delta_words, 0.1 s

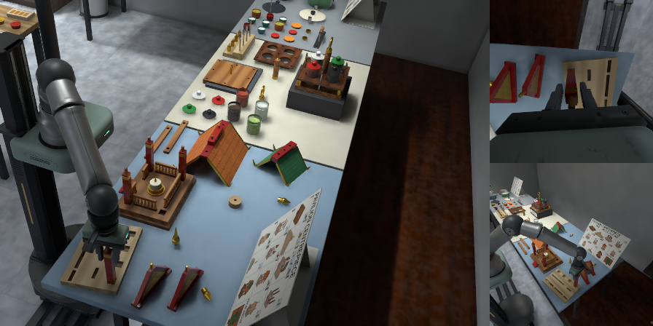R -261 1149 873, 0 100 0, -99 0 15, 33. Base. Camera 2149, 6 66 75, 100 -10 0

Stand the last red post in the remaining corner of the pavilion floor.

R right 0 close 33 B500500500
